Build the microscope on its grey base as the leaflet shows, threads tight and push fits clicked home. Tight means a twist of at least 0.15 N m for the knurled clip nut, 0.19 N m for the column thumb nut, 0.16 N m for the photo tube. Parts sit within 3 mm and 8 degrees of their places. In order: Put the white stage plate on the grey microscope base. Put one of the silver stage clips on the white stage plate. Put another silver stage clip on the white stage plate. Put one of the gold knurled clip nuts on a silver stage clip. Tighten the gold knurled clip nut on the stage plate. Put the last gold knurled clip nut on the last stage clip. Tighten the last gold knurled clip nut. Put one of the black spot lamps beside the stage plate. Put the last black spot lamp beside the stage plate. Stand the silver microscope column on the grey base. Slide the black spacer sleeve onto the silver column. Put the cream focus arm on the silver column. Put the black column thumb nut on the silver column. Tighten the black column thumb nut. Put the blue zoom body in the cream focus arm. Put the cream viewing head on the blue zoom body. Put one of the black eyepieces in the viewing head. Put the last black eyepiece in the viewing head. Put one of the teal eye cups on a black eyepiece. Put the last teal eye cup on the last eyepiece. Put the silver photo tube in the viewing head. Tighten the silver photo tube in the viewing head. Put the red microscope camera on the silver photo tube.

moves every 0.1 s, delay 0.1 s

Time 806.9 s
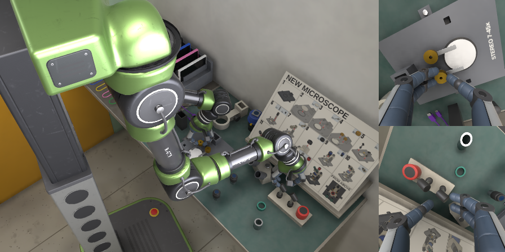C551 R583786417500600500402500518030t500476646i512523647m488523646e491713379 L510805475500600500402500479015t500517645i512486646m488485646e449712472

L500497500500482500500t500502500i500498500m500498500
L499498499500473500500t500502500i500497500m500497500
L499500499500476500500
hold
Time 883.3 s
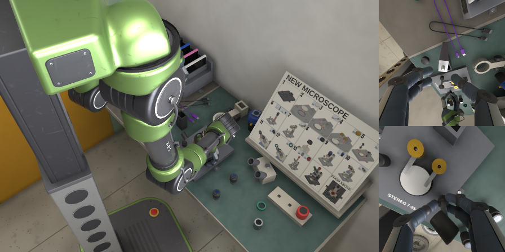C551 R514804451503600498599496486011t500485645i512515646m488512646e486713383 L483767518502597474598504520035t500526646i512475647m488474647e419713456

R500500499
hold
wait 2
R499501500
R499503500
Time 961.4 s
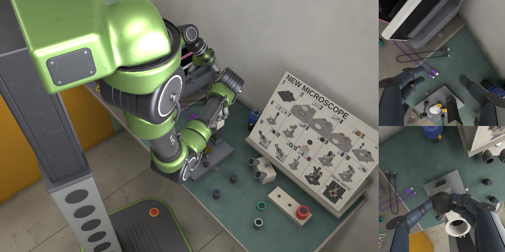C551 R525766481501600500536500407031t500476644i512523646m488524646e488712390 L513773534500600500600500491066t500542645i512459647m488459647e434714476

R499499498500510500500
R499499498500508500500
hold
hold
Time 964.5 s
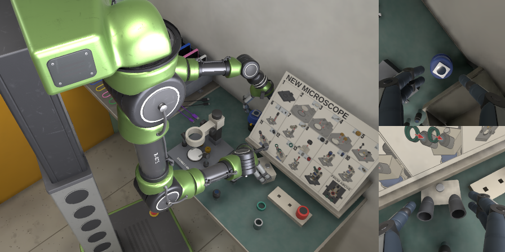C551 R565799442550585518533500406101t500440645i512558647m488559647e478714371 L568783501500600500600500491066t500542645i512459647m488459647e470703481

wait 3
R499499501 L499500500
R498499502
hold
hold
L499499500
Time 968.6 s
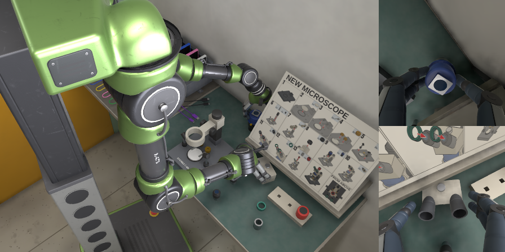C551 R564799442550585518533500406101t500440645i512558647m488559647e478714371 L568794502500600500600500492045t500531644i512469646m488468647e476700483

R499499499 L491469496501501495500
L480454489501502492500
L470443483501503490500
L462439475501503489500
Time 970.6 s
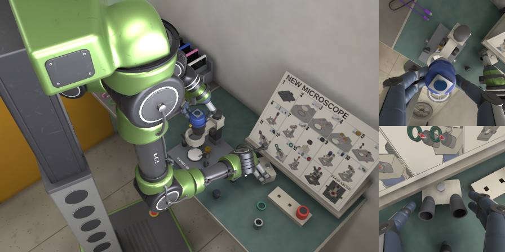C551 R564799442550585518533500406101t500440645i512558647m488559647e478714371 L505751463501600501594499467045t500531644i512469646m488468647e403711470

L498501499
hold
hold
hold
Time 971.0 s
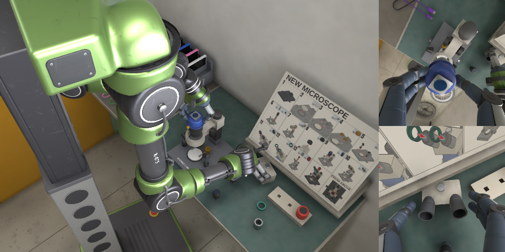C551 R564799442550585518533500406101t500440645i512558647m488559647e478714371 L505752463499600502594502466045t500531644i512469646m488468647e404711470

hold
hold
L500499499
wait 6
L498504500
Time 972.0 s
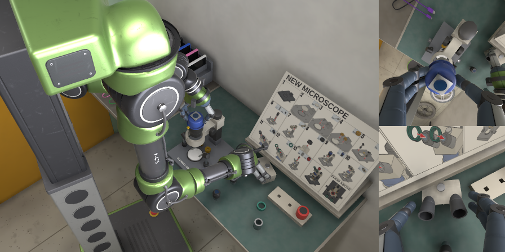C551 R564799442550585518533500406101t500440645i512558647m488559647e478714371 L505752463499600502594502466045t500531644i512469646m488468647e404711470

L498511501500500501500
L498519501
L499522501
L499519500
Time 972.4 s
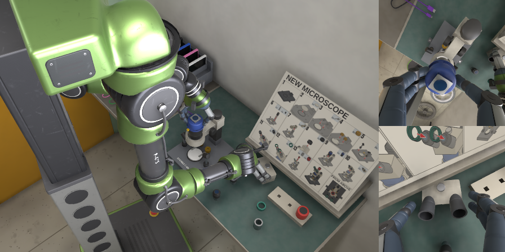C551 R564799442550585518533500406101t500440645i512558647m488559647e478714371 L505757463498600502594502466045t500531644i512469646m488468647e404711470

L499514500
L499510500
L499507500
hold
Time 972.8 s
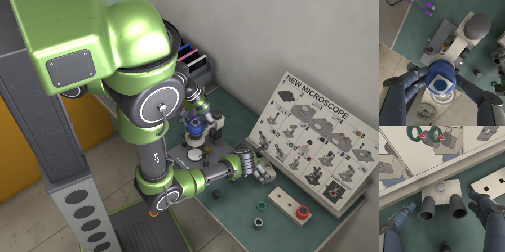C551 R564799442550585518533500406101t500440645i512558647m488559647e478714371 L505763464498600502594503466045t500531644i512469646m488468647e403711470

hold
L499499499
hold
hold
L499503500
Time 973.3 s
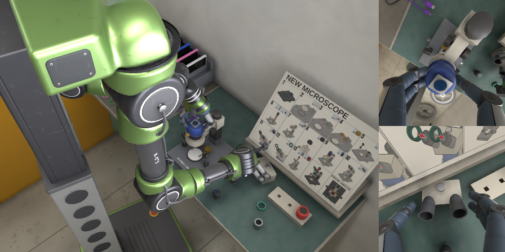C551 R564799442550585518533500406101t500440645i512558647m488559647e478714371 L505764463498600502594502466045t500531644i512469646m488468647e403711470

L499509500
L499513500
L499513499
L499511499
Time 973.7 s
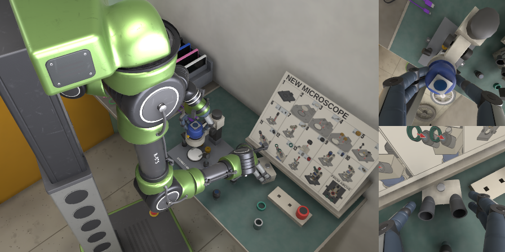C551 R564799442550585518533500406101t500440645i512558647m488559647e478714371 L505767464498600502594502466045t500531644i512469646m488468647e403711470

L500507499
hold
hold
L499499500
hold
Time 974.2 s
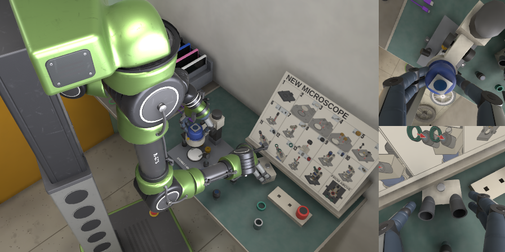C551 R564799442550585518533500406101t500440645i512558647m488559647e478714371 L505770464498600502594502466045t500531644i512469646m488468647e403711470

hold
R504506502 L500500499t500485496i500513497m500515497
R508513504500501500500 L500499498t500501500i500501500m500501500
R512520505 L501498497t500501500i500499500m500499500
R513522505 L500497498t500502500i500498500m500498500
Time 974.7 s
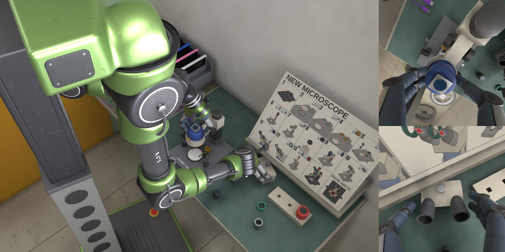C551 R566802443550585517533500406101t500440645i512558647m488559647e480714373 L505770463498600502594502466048t500532644i512468646m488466647e403711470

R511518503 L500494498t500503500i500497500m500497500
R507512502 L500489499t500506501i500494500m500495500
L499482499t500506501i500494500m500495500
L498477499t500505501i500496500m500497500
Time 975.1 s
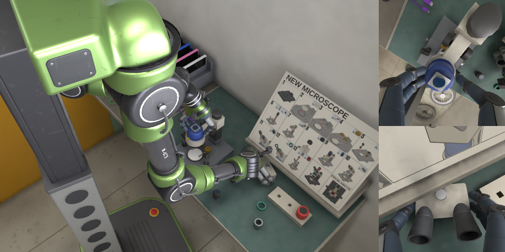C551 R570808444550585517533500405101t500440645i512558647m488559647e487714378 L506767463498600502594502466059t500538645i512462646m488461647e403711470

L498478499
L499484500
L499491500
hold
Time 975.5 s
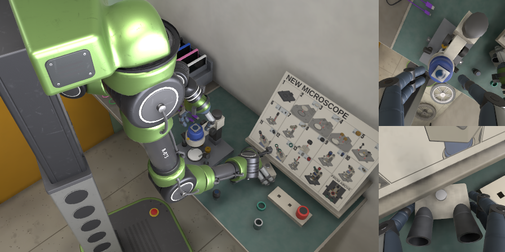C551 R570808444550585517533500405101t500440645i512558647m488559647e487713378 L505761463498600502594502466063t500540646i512460646m488460647e404711470

hold
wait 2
Rt500509500i500492500m500492500
Rt500512500i500489500m500488500
Rt500512500i500489500m500488500
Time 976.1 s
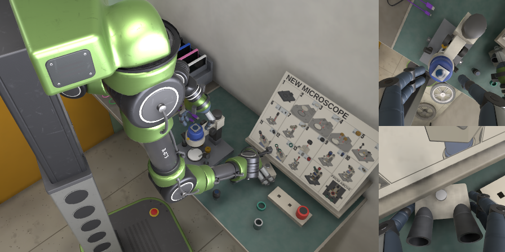C551 R570808444550585517533500405098t500442645i512557647m488557647e487713378 L505760463498600502594502466063t500540646i512460646m488460647e404711470

Rt500506501i500495501m500495501
Rt500524499i500482500m500482500
Rt500541493i500468498m500469498
Rt500545490i500464496m500464496
Rt500546488i500461494m500461494
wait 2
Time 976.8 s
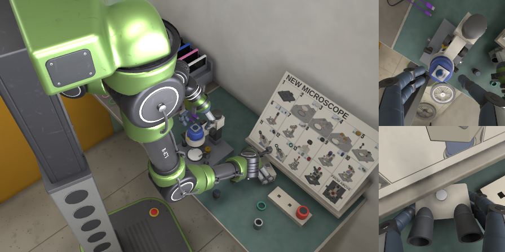C551 R570808444550585517533500405085t500450645i512552647m488552647e488713378 L505760463498600502594502466063t500540646i512460646m488460647e404711470

hold
hold
R500499499
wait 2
R498496498 L501496507500500499500t500492500i500508500m500509500
R495493497 L502494516t500497500i500502500m500503500
R489486494500498500500 L500494531499499498500t500486497i500511498m500511498
R482478491498496501500 L497498544499499497500t500495500i500505500m500506500
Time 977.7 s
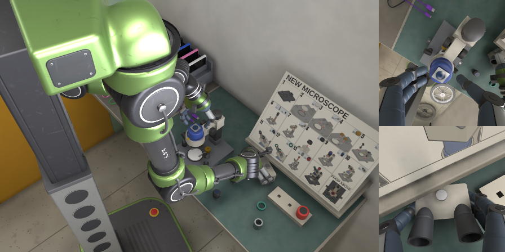C551 R569808444550585517533500405085t500450645i512552647m488552647e487714377 L506759465499600502594502466054t500536646i512464647m488465647e404711469

R469470481496490502500 L492507554t500496501i500504501m500505500
R461463475494484502500 L489516558t500500501i500500501m500501500
R458452478495483502500 L490525557500501500500t500486496i500511498m500511497
R459442488497485501500 L493529553t500499500i500503500m500502500
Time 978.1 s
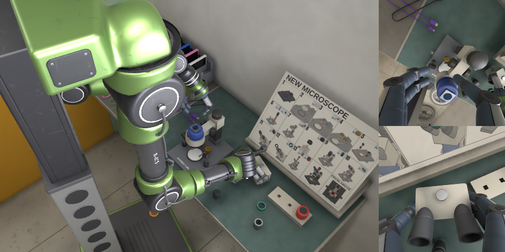C551 R561799439547586519542497409085t500450645i512552647m488552647e476714370 L504761482501600501594499467043t500530646i512469647m488470647e404711462

R456438497500488500500 L496527543500501501500m500499501
R450440503502490499500 L498522532
R444443505503492498500 L498515521
R440445506504493498500 L498509512
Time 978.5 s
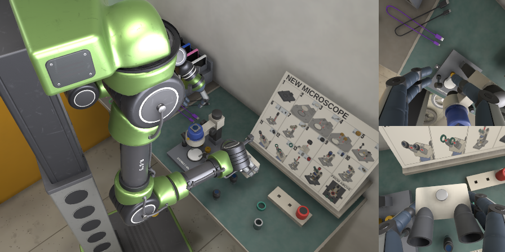C551 R546780436543587524556496417085t500450645i512552647m488552647e462712360 L502770498500600500594500466038t500528645i512473647m488473647e411712460

R439448505504493499500 L498504506
R441451505504494499500 L499501502
R450458505503495499500
R460467504503496499500
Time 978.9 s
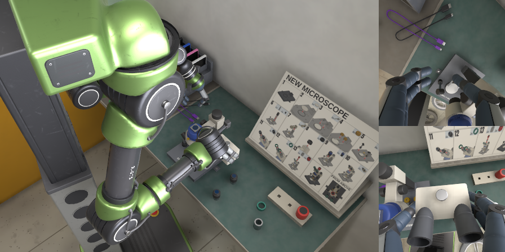C551 R526762438542585531562498422085t500450645i512552647m488552647e453707346 L502773501500600500594500466039t500529646i512472647m488472647e413713460

R473478503502497500500
R483486502
R491492501501499500500
hold
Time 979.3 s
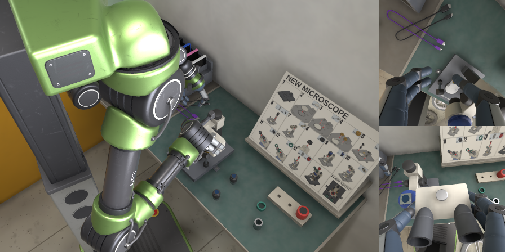C551 R515753439542584535565499424085t500450645i512552647m488552647e453704336 L502773501500600500594500466039t500529646i512472647m488472647e413713460

R498498500
hold
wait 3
R500500500
hold
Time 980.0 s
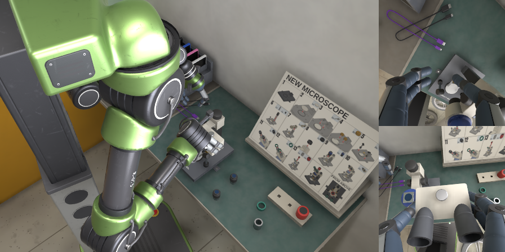C551 R514752440542584535565499424085t500450645i512552647m488552647e453704336 L502773501500600500594500466039t500529646i512472647m488472647e413713460

hold
hold
R499498500
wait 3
R495497506
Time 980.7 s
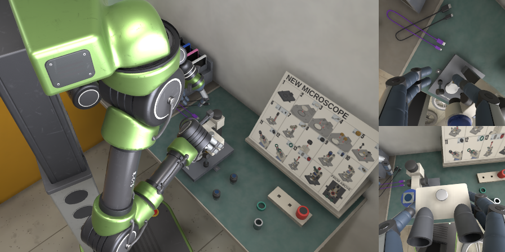C551 R514752440542584535565499424085t500450645i512552647m488552647e453704336 L502773501500600500594500466039t500529646i512472647m488472647e413713460

R491496514501500501500
R485495526502500501500
R480495536503500502500
R476498544
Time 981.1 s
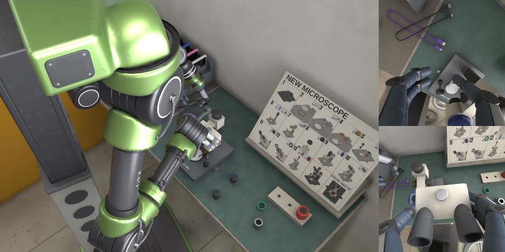C551 R511752445541584536565501424085t500450645i512552647m488552647e458705336 L502773501500600500594500466039t500529646i512472647m488472647e413713460

R475503545
R480508537500501500500
R486512525499501499500
R491511513
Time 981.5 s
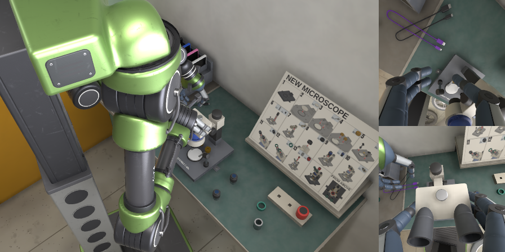C551 R504753460541584537565502424085t500450645i512552647m488552647e469709342 L502773501500600500594500466039t500529646i512472647m488472647e413713460

R495508506499500499500
hold
hold
hold
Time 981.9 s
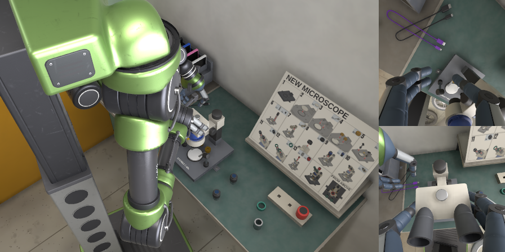C551 R502757462542584535564500423085t500450645i512552647m488552647e472710345 L502773501500600500594500466039t500529646i512472647m488472647e413713460

hold
R499499499
R499501499
R499502499
R499503499
R499504499
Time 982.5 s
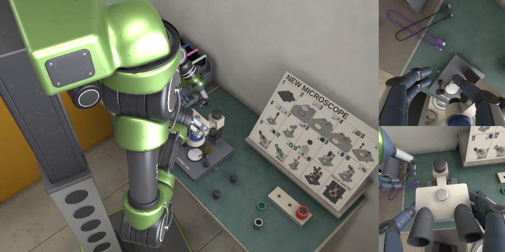C551 R502758462542584535564500424085t500450645i512552647m488552647e472710345 L502773501500600500594500466039t500529646i512472647m488472647e413713460

R499505499
R499505500
R499505500
R499502500
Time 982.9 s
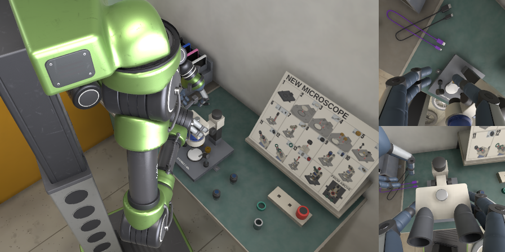C551 R502759462542584535564500423085t500450645i512552647m488552647e472710345 L502773501500600500594500466039t500529646i512472647m488472647e413713460

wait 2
R499502499500500500500
R499503499
R499505499
R500508499
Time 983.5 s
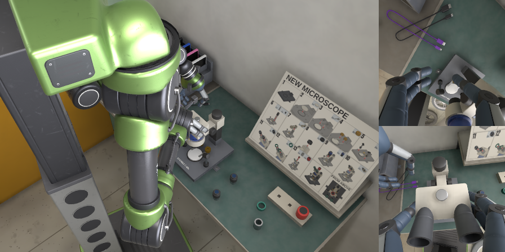C551 R502760462542583535564500424085t500450645i512552647m488552647e472710345 L502773501500600500594500466039t500529646i512472647m488472647e413713460

R500510499
R500513499
R500514499
R500515499
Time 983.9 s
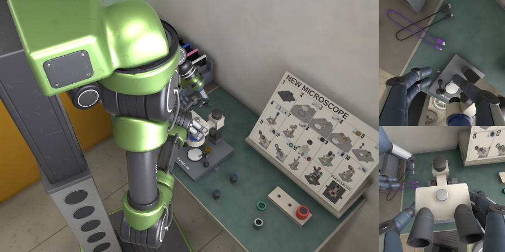C551 R502760462543583536564500424085t500451645i512553646m488553646e472710345 L502773501500600500594500466039t500529646i512472647m488472647e413712460

R500515499
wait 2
R500508499499500501500t500534494i500470498m500470498
R499501499500500500500t500512500i500490501m500490501
R499499499t500499500i500501500m500501500
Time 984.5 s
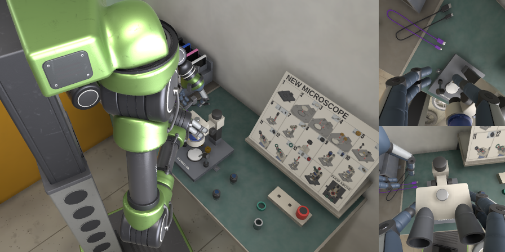C551 R502760462543583536564499424085t500451644i512553646m488553646e472710345 L502773501500600500594500466039t500529646i512472647m488472647e413713460

R499498499t500498500i500502500m500502500
R499496499t500497500i500503500m500503500
R499493499t500497500i500503500m500503500
R499486499t500491500i500506500m500505500
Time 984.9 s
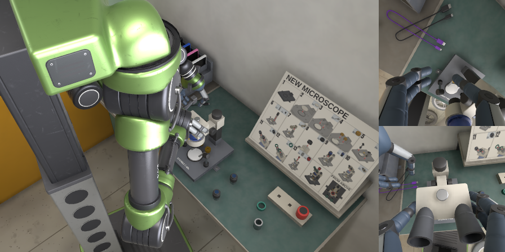C551 R502760462543583536565499424091t500448644i512556646m488556646e472710344 L502773501500600500594500466039t500529646i512472647m488472647e413713460

R499481499t500493501i500502501m500502501
R499479500t500496501i500499500m500499501
R499479500
R499483500m500498500
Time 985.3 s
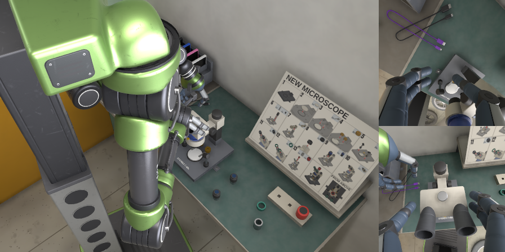C551 R502753462543583536564500424101t500441645i512559647m488559647e472710344 L502773501500600500594500466039t500529646i512472647m488472647e413713460

R499488499t500501500
R499493499
hold
hold
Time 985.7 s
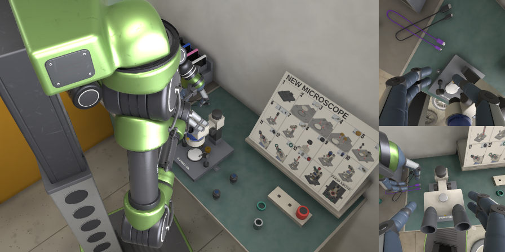C551 R502750462543583536564500424099t500441645i512558646m488557647e473710344 L502773501500600500594500466039t500529646i512472647m488472647e413713460

hold
R507495496502503502500t500505500i500495500m500496500
R516490491503507504500t500513500i500488500m500488500
R531488481504513507500t500513500i500487500m500488500
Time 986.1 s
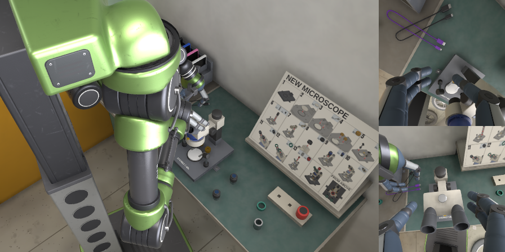C551 R503749462543583536563501422094t500444645i512555646m488555647e472710344 L502773501500600500594500466039t500529646i512472647m488472647e413713460

R544491472504517509500t500512500i500488500m500488500
R553503465503520511500t500512500i500488500m500488500
R556515462500520511500t500512500i500488500m500488500
R550533463497518512500t500512500i500488500m500488500
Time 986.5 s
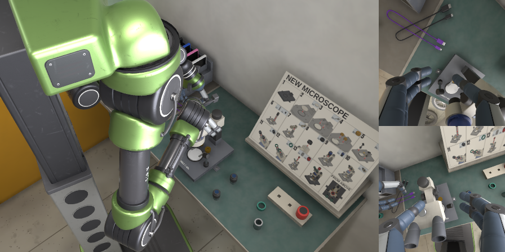C551 R518747452540586532546511412062t500461645i512539646m488540647e464709343 L502773501500600500594500466039t500529646i512472647m488472647e413713460

R543547466494515512500t500504500i500497500m500497500
R534558471492511513500t500517496i500487498m500487498
R527564474491508513500t500502500i500498500m500498500
R522568479490506514500t500516495i500487497m500487497
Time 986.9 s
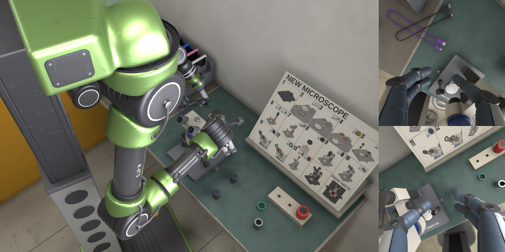C551 R533766440529594518528510405034t500476644i512527646m488527646e460711354 L502773501500600500594500466039t500529646i512472647m488472647e413713460

R518571482490505515500t500495502i500501501m500501501
R515572487490504516500
R513572491491504516500
R510564495493503513500
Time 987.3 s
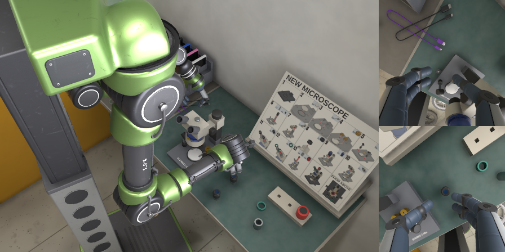C551 R539788435514599507522504403037t500473645i512527646m488527647e466713362 L502773501500600500594500466039t500529646i512472647m488472647e413713460

R506553498495502510500t500499500
R503537500496501507500
R501524500
R500512500499500502500
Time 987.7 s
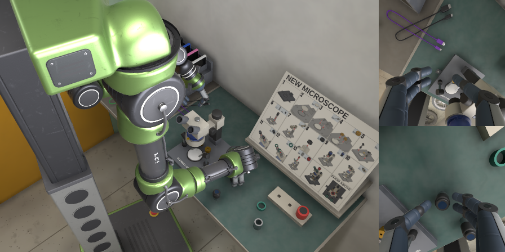C551 R541806435502600500520500402040t500471646i512528647m488528647e478714371 L502773501500600500594500466039t500529646i512472647m488472647e413713460

hold
hold
hold
hold
R500494499e500495500 L500494500e501495501
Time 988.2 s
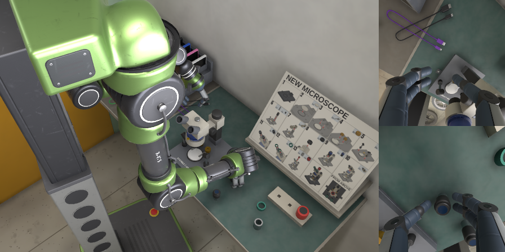C551 R541808435500600500520500402040t500471646i512528647m488528647e480714373 L502773501500600500594500466039t500529646i512472647m488472647e413713460

R500486499e500486500 L499486499e501487501
R499477499e500479500 L499477499e501479500
R499473500e500475500 L499473499e501475500
R499474500e501474501 L499474500e501474501
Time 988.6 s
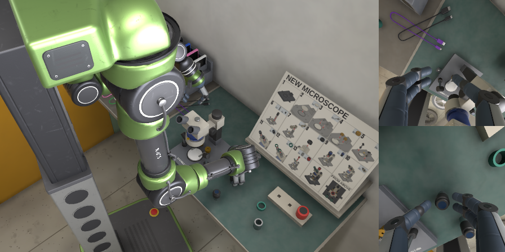C551 R541802434500600500520500402040t500471646i512528647m488528647e480708373 L502767501500600500594500466039t500529646i512472647m488472647e413707460

R499480500e502478501 L499480500e501478501
hold
hold
hold
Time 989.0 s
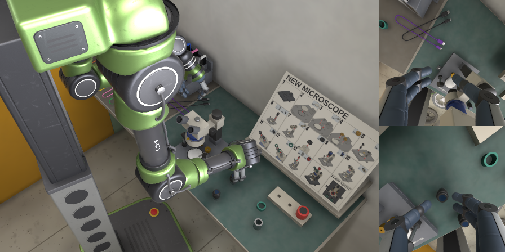C551 R541797435500600500520500402040t500471646i512528647m488528647e480703373 L502762501500600500594500466039t500529646i512472647m488472647e413701460

hold
L499499499
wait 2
R500505500
R500513500
